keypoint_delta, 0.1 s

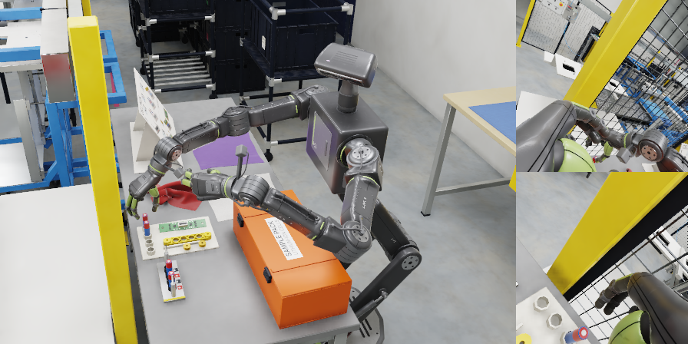R -328 1139 1471, -1 100 0, -82 -1 -57, 46, tips 15 15 125, 23 77 125, 6 76 126, -10 40 66, -22 39 60. L -133 893 1335, -25 34 91, 96 -1 27, 41, tips 15 -19 125, 24 -75 126, 6 -75 125, -10 -40 66, -22 -39 59. Base. Camera 1257, 2 55 83, 100 -3 0

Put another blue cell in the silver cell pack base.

R499502499495500495507500503t500502500i500499500m501500500r500499500l501500500 L500499500505499501496498499t500500500i500501500m500500500r500500499l500500500 B500500500
